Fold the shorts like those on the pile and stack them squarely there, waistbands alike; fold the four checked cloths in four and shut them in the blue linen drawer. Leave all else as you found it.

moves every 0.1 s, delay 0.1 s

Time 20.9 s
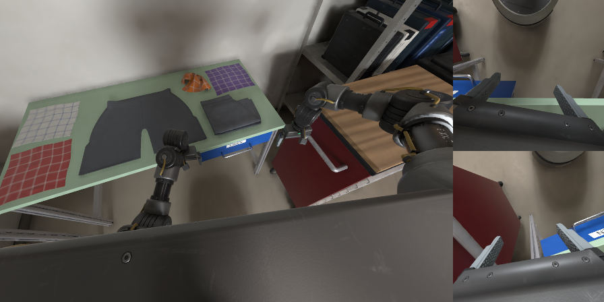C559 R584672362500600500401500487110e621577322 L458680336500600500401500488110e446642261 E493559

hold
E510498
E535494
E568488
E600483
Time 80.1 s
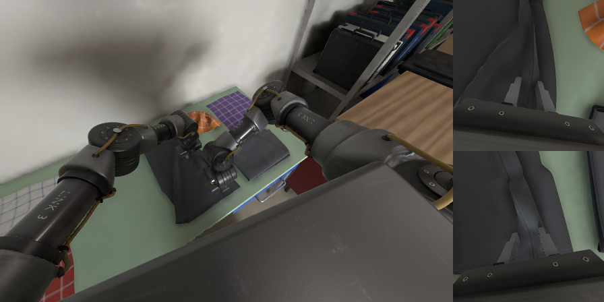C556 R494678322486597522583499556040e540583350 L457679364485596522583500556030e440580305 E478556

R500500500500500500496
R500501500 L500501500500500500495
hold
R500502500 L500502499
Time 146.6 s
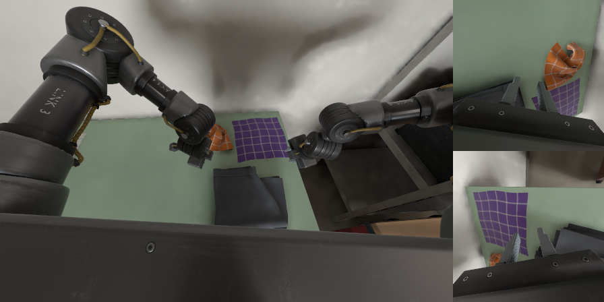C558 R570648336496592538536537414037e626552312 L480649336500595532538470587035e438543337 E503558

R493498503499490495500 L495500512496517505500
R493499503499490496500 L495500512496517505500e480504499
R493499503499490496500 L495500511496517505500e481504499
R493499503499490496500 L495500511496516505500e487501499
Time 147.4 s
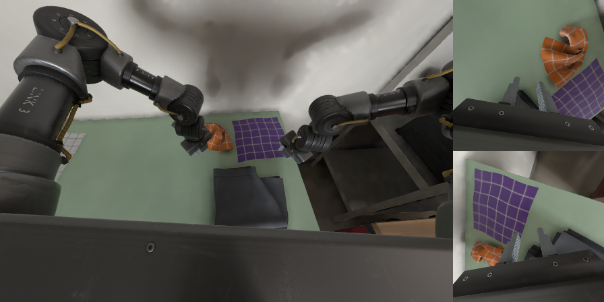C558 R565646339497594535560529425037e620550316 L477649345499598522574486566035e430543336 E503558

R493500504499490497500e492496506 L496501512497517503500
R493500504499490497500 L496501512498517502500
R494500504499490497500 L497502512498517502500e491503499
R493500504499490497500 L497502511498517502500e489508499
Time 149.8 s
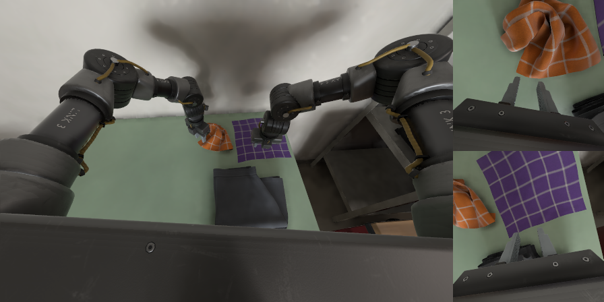C558 R541652352498597525600503497037e593550328 L472669373500600501577501436035e437562337 E503558

R487505507501494498500 L503521507499511500500e516525495
R494502502 L501509502
R499500500
hold
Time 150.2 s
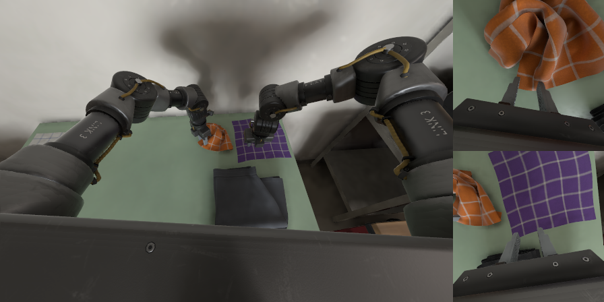C558 R536654355499597526600500506037e586552329 L473678376500600499565499424035e443573335 E503558

hold
hold
L499502500
L498503499
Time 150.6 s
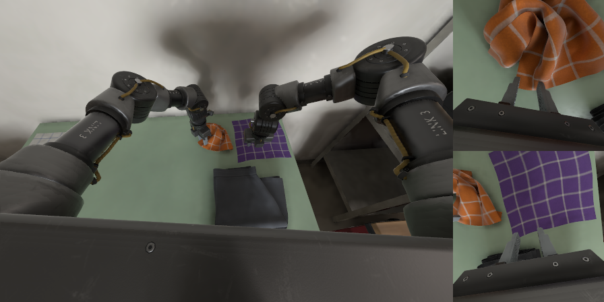C558 R535654355498597526600500506037e586552329 L473678376500600499565499424035e443573335 E503558

L498503498
L498503498
L499503498
L499503499
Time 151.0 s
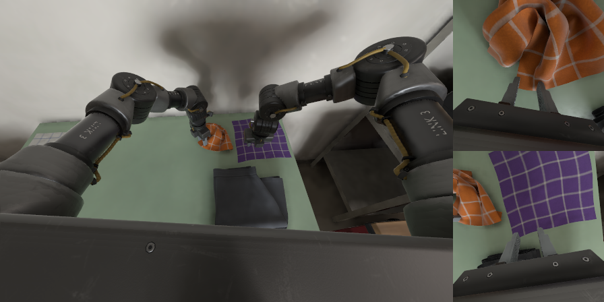C558 R535654355498597526600500506037e586552329 L472679376500600500565499424035e443573335 E503558

L499503499
L499503500
L500503500
L501503500
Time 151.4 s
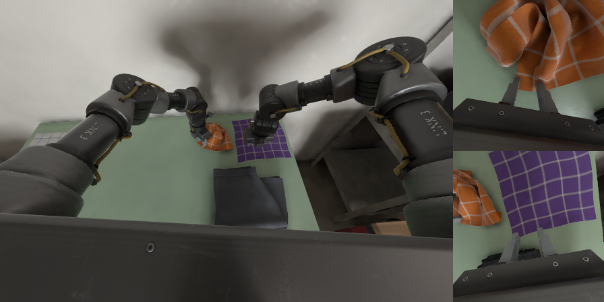C558 R535654355498597526600500506037e586552329 L472681375500600499565499424035e443574335 E503558

L500503499
L500503500
hold
hold
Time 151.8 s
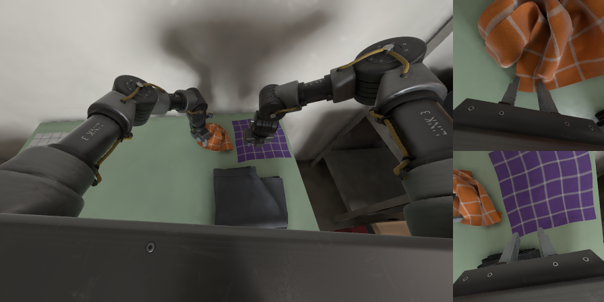C558 R535654355498597526600500506037e586552329 L472681376500600500565500424035e443575335 E503558

L500503500500500500500
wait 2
L500503500500500500496
L500503499
hold
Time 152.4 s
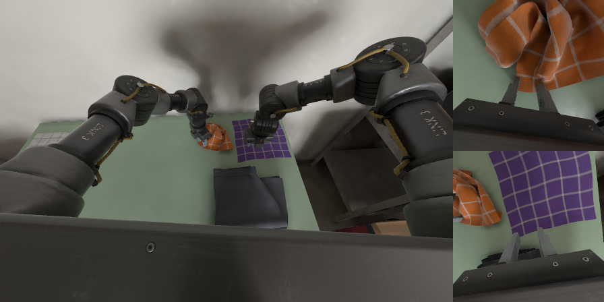C558 R535654355498597526600500506037e586552329 L472681376500600500565500424032e443575335 E503558

hold
L500503499500500500496
hold
L500502499500500500496
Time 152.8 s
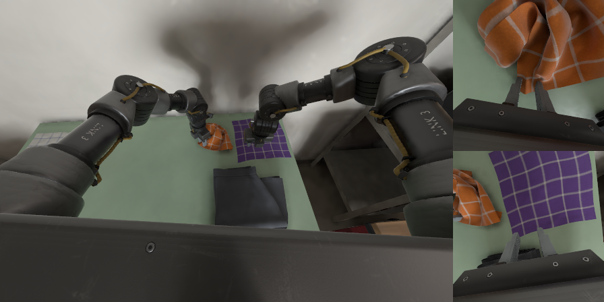C558 R535654355498597526600500506037e586552329 L472681376500600500565500424028e443575335 E503558

hold
L500503499499500500495
hold
L501503499
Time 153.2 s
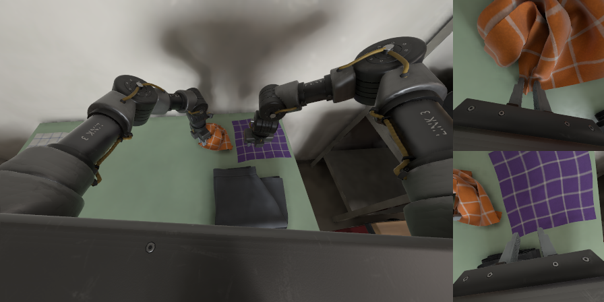C558 R535654355498597526600500506037e586552329 L472681375500600500565500424019e443575335 E503558

L501503499500500500500
L500503499500500500496
L500503499
L500503499500500500496
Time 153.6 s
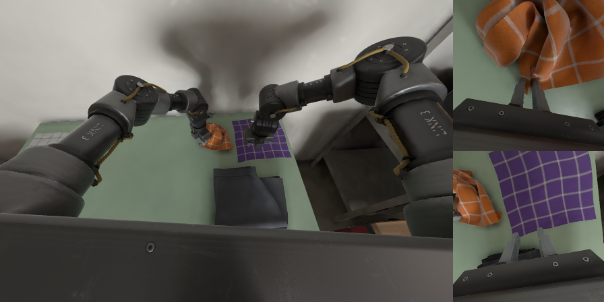C558 R535654355498597526600500506037e586552329 L472681375500600500565500424016e443575335 E503558

hold
L500502499500500500496
hold
L500503499500500500495
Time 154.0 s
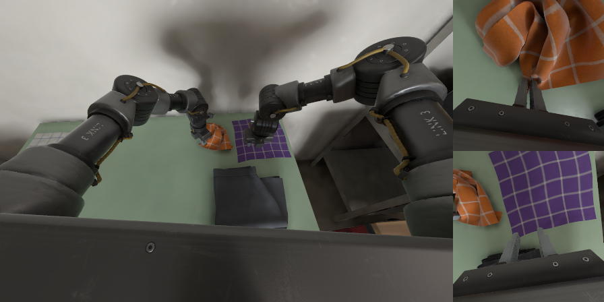C558 R535654355498597526600500506037e586552329 L472681375500600500565500424007e443575335 E503558

hold
L501503498
hold
hold
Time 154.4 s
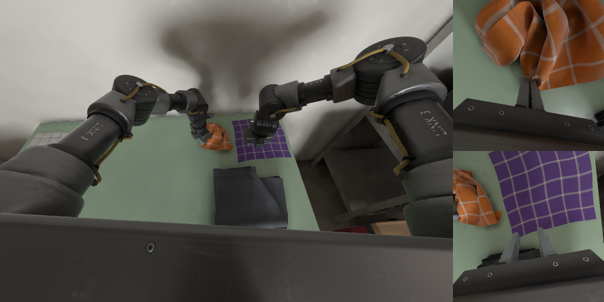C558 R535654355498597526600500506037e586552329 L473681375500600500565501424002e443575335 E503558

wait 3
L498499497499496500500
L496495495499493500500
L494491494500490500500
L493488493500488499500
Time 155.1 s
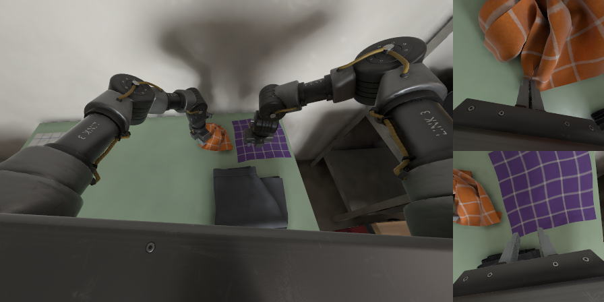C558 R535654355498597526600500506037e586552329 L471680373500600500570500429002e441574335 E503558

L491489492500487499500
L490492491499486500500
L490494489499485500500
L489495488500483500500
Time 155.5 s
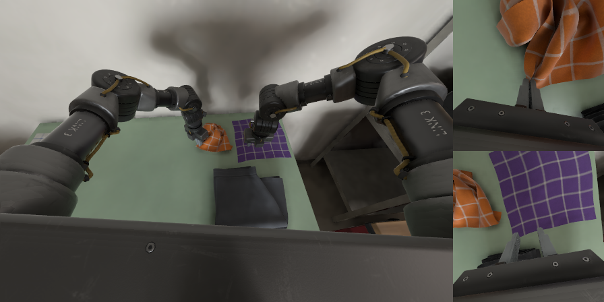C558 R535654355498597526600500506037e586552329 L468676370500600499583500445002e432571335 E503558

L488495487500483500500
L486496487500482500500
L485497488499482500500
L484499489499482500500
